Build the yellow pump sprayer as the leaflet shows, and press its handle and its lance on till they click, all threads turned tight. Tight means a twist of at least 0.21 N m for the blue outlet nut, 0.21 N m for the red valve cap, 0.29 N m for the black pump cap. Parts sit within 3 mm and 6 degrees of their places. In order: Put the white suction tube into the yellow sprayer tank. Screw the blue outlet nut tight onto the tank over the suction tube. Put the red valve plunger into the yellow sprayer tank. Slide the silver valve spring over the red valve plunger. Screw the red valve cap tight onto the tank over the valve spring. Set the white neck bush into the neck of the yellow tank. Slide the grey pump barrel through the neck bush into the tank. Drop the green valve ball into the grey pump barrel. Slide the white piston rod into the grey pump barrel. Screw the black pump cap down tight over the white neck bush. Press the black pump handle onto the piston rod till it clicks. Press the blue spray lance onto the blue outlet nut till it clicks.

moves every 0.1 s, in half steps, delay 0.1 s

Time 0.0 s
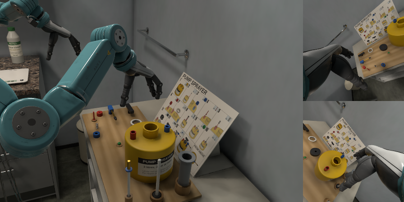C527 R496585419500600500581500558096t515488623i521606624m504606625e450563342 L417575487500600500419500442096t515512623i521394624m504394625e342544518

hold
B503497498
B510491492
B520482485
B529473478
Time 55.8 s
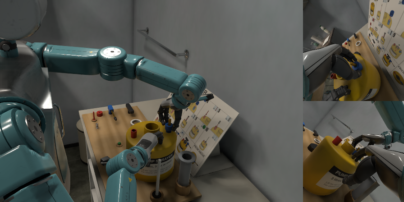C527 R509635416528582550539443572071t515504624i524590625m506590625e486619302 L524623443500600500560500420033t515477624i524429625m507429625e472568446

L504502502500502500500t500496500i500504500m500499500
Lt500499500i500499500m499500500
L504502502500508500500t500493498i499503499m500504498
L504504502500532500500t501484495i499508498m500509497
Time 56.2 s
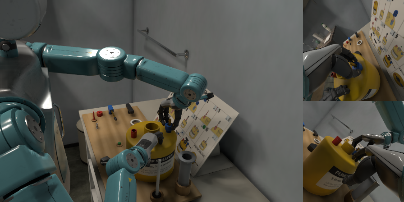C527 R509635416529582550539442572070t515504624i523589625m506590626e486619302 L524623443500600500562500421027t515473624i524431625m506431625e472567445

Ri500498500 L502504503500560500500t501484495m500509497e499488570
Rm500485500 L502502503498576501500i499509498m500509497
Ri501499501 L504502502498590501500t501483495i499509498m499510497e486492584
L504502502500602500500t502480494i498510498m499511497
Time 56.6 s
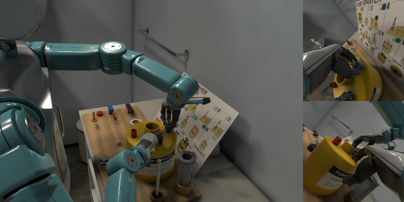C527 R509635416529582550539442572070t515504624i523589625m507590626e486619302 L524623443500600500520500402023t516471624i524433625m506433625e471565462

L504502502500608500500t502478492i498511497m500512496e474470587
L503502501498610501500
Ri500499500 L503502501498610501500t502476492i499512497m500512496
L504502502498612501500
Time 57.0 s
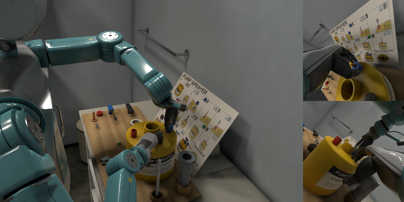C527 R509635416528582550539442572070t515504624i524589626m507590626e486619302 L523623443500600500443500418022t515470624i523433625m506433625e464559481

L503502501498612501500
L503504501498608501500e446498574
Ri500500499 L503504501498604501500
Rm500486499 L503504501498600501500t503477492i498510497
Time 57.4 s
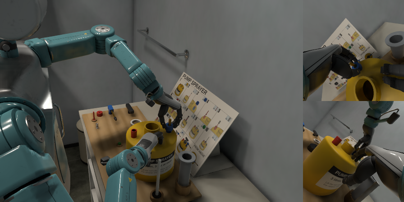C527 R509635416528582550539442572070t515504624i524589626m507589625e486619302 L523623443500600501401500485022t514471624i524434625m505434625e453559497

L503504501498590501500
L503504501498580501500
Rm499485500 L504504499498576501500
L504502499500576500500
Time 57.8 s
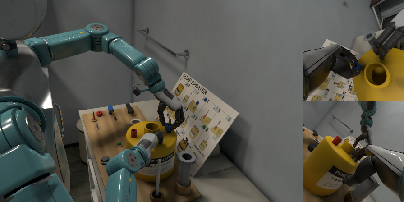C527 R509635416528582550539443572070t515504624i524589625m507590624e486619302 L523623444499600500412499547022t515471624i524434625m505434625e449561501

Ri500500501m499485501 L504502499500576500500
L503502498500578500500e520568479
Rm500485501 L502502499498588501500
L502502499499600503500t500478492i499509497m501509496
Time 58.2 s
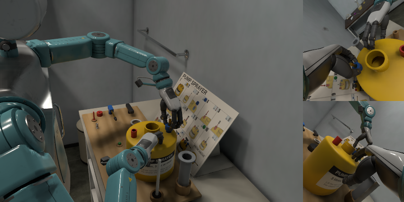C527 R509635416528582550539443572071t515504624i524590625m506590625e486619302 L524623444501600501445500583022t517471624i524434625m505435625e451570500

Ri500499500 L501502497501602502500
Rm500484501 L502502499500598500500t496476491i499510497
L503502501501582502500t493476492m500511496
Ri500498500 L503502498501546502500
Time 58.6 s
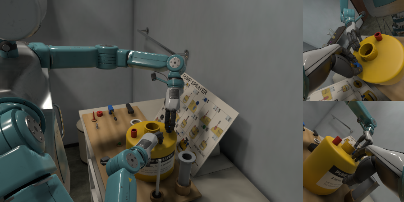C527 R509635416528582550539443572071t515504624i524590626m506591625e486619302 L523624444501600499513501599020t523470624i524436624m506434625e462575484

Rm500482500 L501500497t492479492i499504499m500513495
R502532499i500497500m500481499 L502500499t491482493i500502500
Rm500479498 Lt498490496i500503500m500510497
Ri499496500m500478498 Lt498499500i500501500m499507498
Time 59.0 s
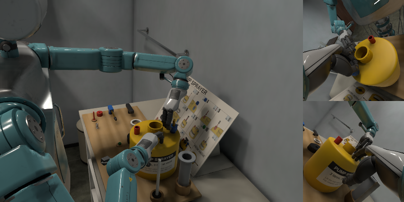C527 R509635417528582550539443572073t515504624i524591625m506594626e486619303 L523624443500600499532501595000t519454619i523442623m507438624e466574476

Ri499495500 Lt497504502i500500501m499504499
Rm500477497 Lt497505503i500499501
Ri500495501m500476497 Lt497505503m500504500
Ri500494500m500475496 Lt497505502i500499500m500503499
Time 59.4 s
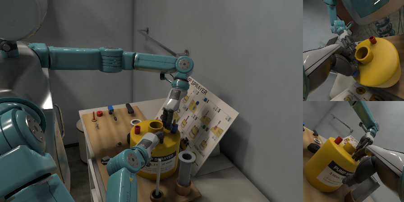C527 R509635417528582550539443572073t515504624i524591625m506594626e486619303 L523623443500600499533501595000t519455620i523442624m506439624e466574475

Ri500494501 Lt497510503i500495501m500499500
Rm499474495 Lt496518503i501490501m500492500
Rm499474495 Lt496523503i501488501m500489500
Ri499494500m499474495 Lt496521502i501489500m500490500
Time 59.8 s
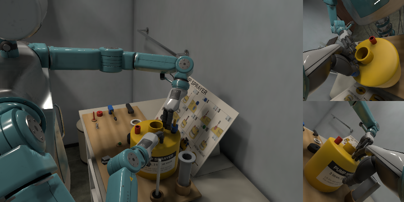C527 R509635417528582550539443572072t515504624i524590625m506593625e487619303 L524623443500600499532501595008t519460622i523438625m506437625e466574475

Rm500474496 Lt498512501i500491500
Lt499504500
hold
Rm500474496 L504502499500490500500t500498500i500501500
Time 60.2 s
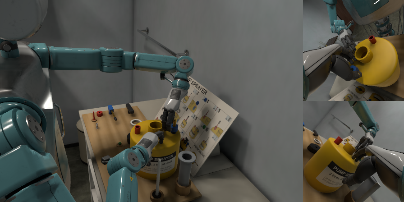C527 R509635417528582550539443572071t515504624i523589625m506591625e487619303 L524623444500600500532500595039t515480624i524426625m506427625e466574475

L519502497500456500500i500503500m500501500e483500535
L529502497501424502500e468500560
L521500498500410500500
L507502500500408500500
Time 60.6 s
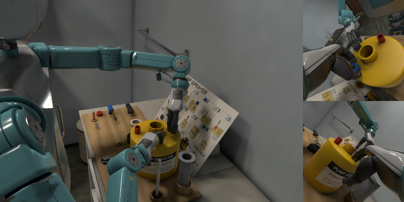C527 R509635417528582550539443572070t515504624i524589625m506590624e486619303 L528624443500600501495499600036t515479624i524428625m506428625e460574486

Ri500496501m499474497 L503506501499408498500
L503508501499420498500t500497500i500503500m500503500e459478551
L503508501497454499500t500491500i500508500m500508500e481482525
Rm500474497 Lt500498500i500500501m500500501
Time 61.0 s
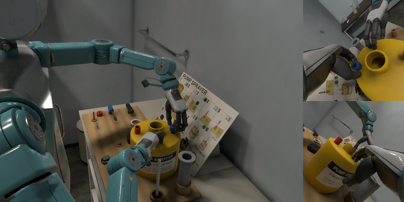C527 R509635417528582550539443572070t515504624i524589626m506590625e486619303 L528624443500600501439499579033t515477624i524429625m506429625e453571497

Lt501488497i499504499m500504499
Ri500496500 L501502502500502500500t503476491i498511496m499510495
L501502502500504500500t504463483i498519493m499517492
Ri500497500 L503502501500514500500t504467485i498518494
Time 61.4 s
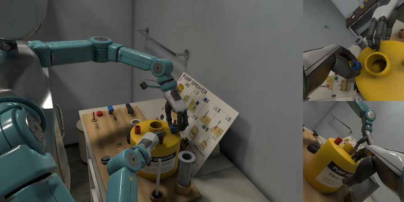C527 R509635417528582550539443572070t515504624i524588626m506589625e486619303 L528625443500600500437500578023t515470623i523431625m506433624e453571497

L502500499500544500500t503473489i498517495m500514495
L502500499500568500500t503477491i498516496m500512496
L501500497500574500500t501473489i498519495m500513496
Ri500498499 L499500496501568502500t499468486i498522494m500514495
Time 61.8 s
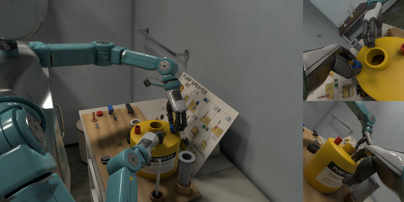C527 R509635417528582550539443572069t515504624i524588626m507589625e486619303 L529625443501600500461500592021t519469623i523430625m505435624e456574493

L498500497501558502500t498466484i498523492m501514494
L499502498501550502500t496467484
Ri500499500m499475497 L499502498501542502500t494467484
L496500498501534502500t492467484
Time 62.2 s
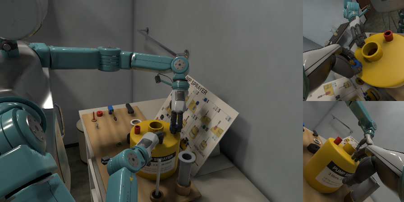C527 R509635417528582550539443572069t515504624i524588625m507589625e486619303 L529625443501600499506501600019t524468623i524431625m505437624e466575477

L494500499501520502500
Ri500500501 Lt489466484
hold
hold
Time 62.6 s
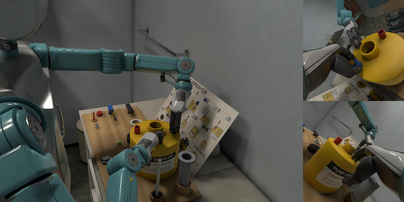C527 R509635417528582550538443572069t515504624i524588625m507589625e486619303 L529625443501600499516501599019t525469623i524431625m505437624e467574473

Ri499500500m499476497 Lt487466483m501512494
hold
Lt492473488i498516495m501509496
Lt496491498i500506499m500503499
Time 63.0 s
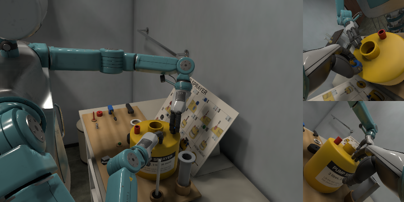C527 R509635417528582550538443572070t515504624i524589626m507589625e486619303 L529625443501600499516501599020t524469623i524431625m505437624e467574473

L498500501502502503500t501501500i500499500m500499500
L498502501502500503500i500499500
L498502501t500502500i500498500m500498500
L498502501500498500500t499502500i500498500m500498500
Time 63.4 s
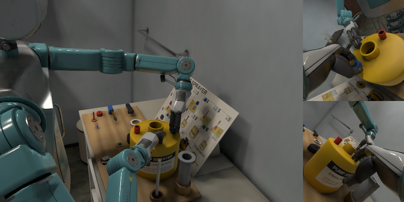C527 R509635417528582550538443572070t515504624i523589625m506589625e486619303 L529625443500600499516501599023t526471623i524429625m505435624e467574473

R502532496i501500500 Lt498507500i500495500m500494500
R501522494m499476498 L501502502503496501500t493510501m501491501
R500510493 L502500503t492507501i500498500m502491501
R499500491 L501484502500498500500t493504501i500501500m502496501
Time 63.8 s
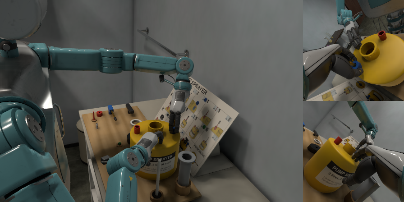C527 R509634417528583549539444573070t515504624i524589625m506589626e487618303 L528625443500600500514500599037t522478624i524425625m505428625e466574475

R498492489 L500466500
R497488492m500484496 L502456499t498500500e502470503
R498486494m500491497 L502454499
Rm500501499 L500460500t499500500
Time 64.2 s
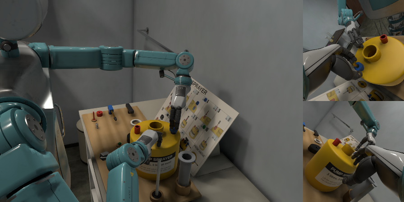C527 R508632415526584547541446574060t515504624i524589625m506570624e489617303 L528619443500600500513500599040t516481625i524426625m507426625e466571476

Rm501514503 L500470500t499500500
R500500500m501518503 L500486500
Rm501517502
Rm500510500
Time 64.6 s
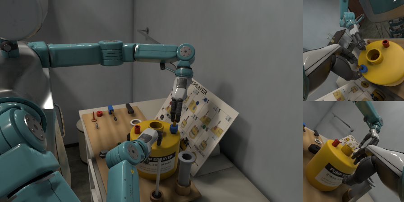C527 R508630415526585546541448575066t515504624i524589625m506582626e490616303 L529612443500600500513500599039t515480624i524426625m507426625e466567476

hold
R500500500m500502500
hold
hold
L497500499
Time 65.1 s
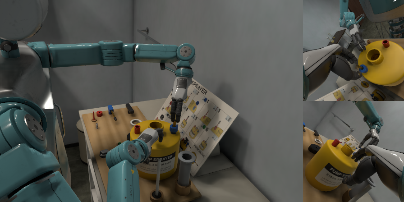C527 R508630415526585546541448575070t515504624i524589625m507589626e490616303 L529612443500600500513500599039t515480624i524426625m507426625e466567476

hold
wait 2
Lt500501500i500498500m500501500
Lt500507501i499491502m499510495
Lt500519501i496479501m498522479
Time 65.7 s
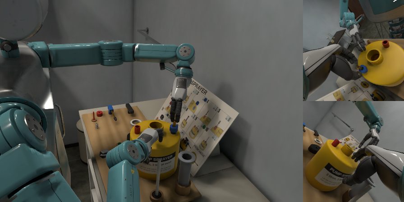C527 R508630415526585546541448575070t515504624i524589625m507589626e490616303 L528612443500600500513500599040t515481624i524425625m507426625e466567477

Lt500527499i495474499m499528460
Lt500525498i494478497m501520456
Li495487497m501508471
hold
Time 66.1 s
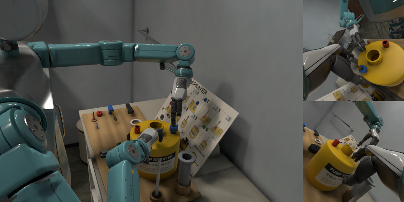C527 R508630415526585546541448575070t515504624i524589625m507589626e490616303 L528612443500600500513500599063t515505625i519399626m505455588e466567477

Lm500500496
hold
L495492503500498500500t500491501i499505501
L488476511500494500500t500485501i499510501
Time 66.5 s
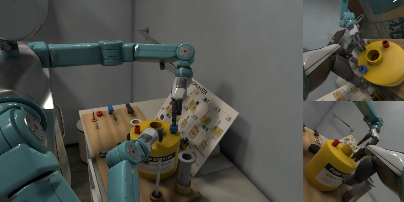C527 R508630415526585546541448575070t515504624i524589625m507589626e490616303 L528612443500600500513500599071t515512623i516395624m506456575e466567478

L470472527500482500500t500485501i500513501
L447488543500470500500t500488500
L431506555500460500500t500488500i500509499
L423518561498458501500t500486500i500511500e399510608
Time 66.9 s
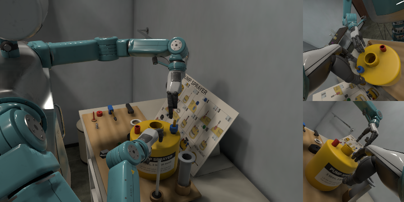C527 R508630415525585546541448575070t515504624i524589625m507589626e490616303 L520609450500600501497499600047t515495624i515409626m506456574e453568497

L418526562498460501500t500487500i500512500e392508594
L417530563498462501500t500489500i500512500e389510579
L418532564498462501500t500491500i500512500e387510565
L420532563498464501500t500492500i500512500e384508553
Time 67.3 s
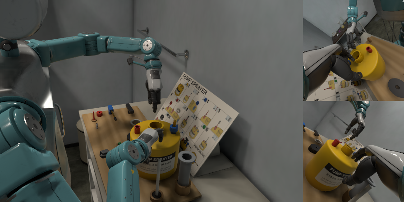C527 R508631415525585546541448575070t515504624i524589625m507589626e490616303 L503614463501600501467500594025t515480624i515423625m506456574e429570515

L420530563498464501500t500496499i500507499m500500499e385506540
L420530563498464501500t500501500i500501500m501500500e383502530
L420532563499464503500t500498500i500502500
L421530562501464502500t501486497i502515497m500500499
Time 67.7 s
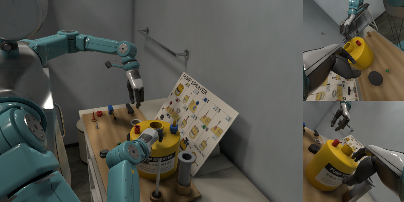C527 R508630415525585546541448575070t515504624i524589625m507589626e490616303 L487620475500600500445500584016t515475624i515432625m506456574e410570521

L421530562500464500500t500499500i500501500m499500500
L420532563500464500500t500495499i500504499
L420532563500462500500t500505501i499494501m500500501
L420530563500462500500t500503501i499497501
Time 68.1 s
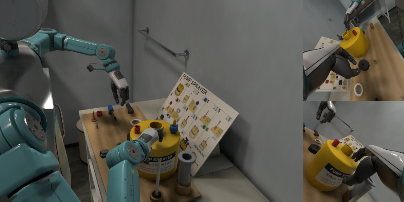C527 R508630415525585546541448575070t515504624i524589625m507589626e490616303 L470626489500600500424500565008t515470623i516437625m506456574e384569521

L421530562501464502500
L421532562499464503500
L421534562498460501500
L423538561500454500500e430478460
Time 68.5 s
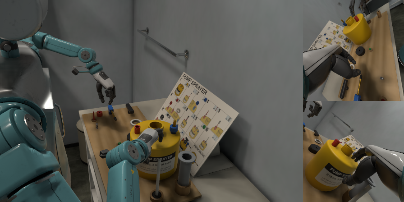C527 R508630415525585546541448575070t515504624i524589625m507589626e490616303 L453633502500600500409500542013t515473624i515434626m506456574e364565515

L430544557500456500500e445486464
L445552544500470500500
L462554530501484502500
L482544517503492501500
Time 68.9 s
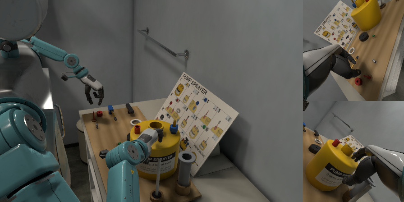C527 R508631415525585546541448575070t515504624i524589625m507589626e490616303 L438643514500600499401500514013t515473624i515434626m506456574e352561508

L493530504
L500514500
L500504500
hold
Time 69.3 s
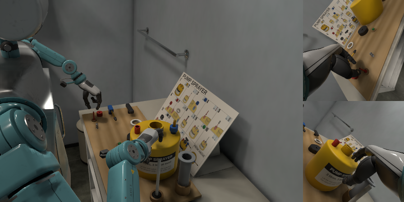C527 R508630415526585546541448575070t515504624i524589625m507589626e490616303 L436650516500600500401500510013t515473624i515434626m506456574e354562509

hold
hold
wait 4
L502514499
L503526501
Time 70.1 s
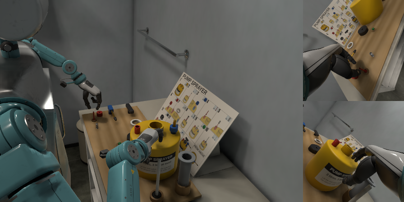C527 R508630415526585546541448575070t515504624i524589625m507589626e490616303 L436651516500600500401500510013t515473624i515434626m506456574e354562509

L501532502
L500528500
L499516498
hold
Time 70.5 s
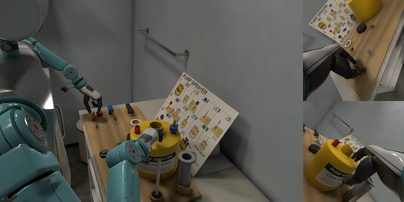C527 R508630415526585546541448575070t515504624i524589625m507589626e490616303 L436656516500600500401500510013t515473624i515434626m506456574e357563511

hold
Lt500496500i500503500
Lt500494500i500506500
Lt500494500
Lt500495500i501506500
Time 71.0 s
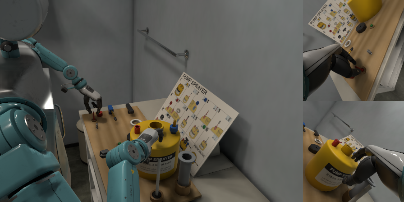C527 R508630415526585546541448575070t515504624i524589625m507589626e490616303 L436656516500600500401500510007t515469624i515437626m506456574e357563511

Lt500495500i501506500
Lt500496500i501506500
Lt500495500i501506500
Lt500495500i501506500
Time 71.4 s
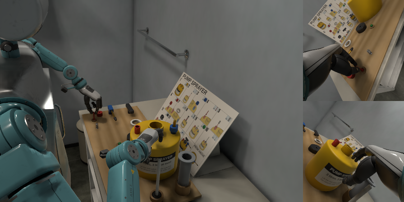C527 R508630415526585546541448575070t515504624i524589625m507589626e490616303 L436656516500600500401500510000t515464625i516444626m506456574e357563511

Lt500499499i500503499
Lt500496498i500506497m500500498
Li500505498m500500497
Li501502499m500500497
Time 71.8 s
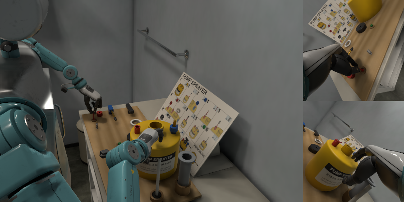C527 R508630415526585546541448575070t515504624i524589625m507589626e490616303 L436656516500600500401500510000t515465625i517449625m506456573e357563511

Lt501493498m500500497
hold
Lt502494498i500500499m500500497
L500498500
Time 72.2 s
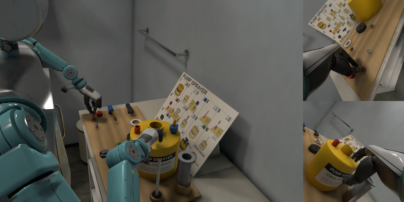C527 R508630415526585546541448575070t515504624i524589625m507589626e490616303 L436656516500600500401500510000t515465625i517449625m506456570e357563511

L500482500
L505462497
L522446478
L537438458500502500500
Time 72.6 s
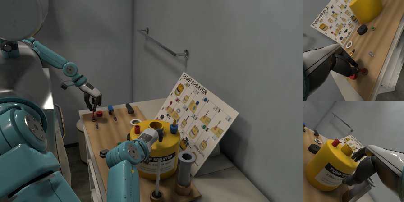C527 R508630415526585546541448575070t515504624i524589625m507589626e490616303 L437651515500600500401500510000t515465624i517449625m506456568e355562510

L553440443499504498500
L564448433
L572454428499502498500
L575458428499502498500
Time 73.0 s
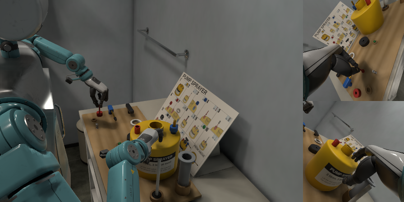C527 R508630415526585546541448575070t515504624i524589625m507589626e490616303 L451637500501600500401501512000t515465624i517449625m506456568e360563513

L576460430499504498500
L578460429
L577460427499502498500
L573460425501502497500e603512525
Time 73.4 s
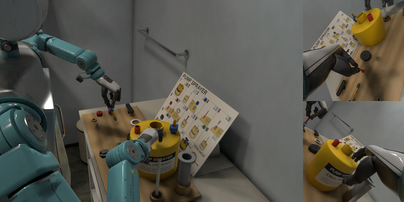C527 R508630415526585546541448575070t515504624i524589625m507589626e490616303 L465630487502600500401502514000t515465624i517449625m506456568e372568518

L567460424501504497500e609504516
L565458421
L559458415499502498500
L555458413498504497500
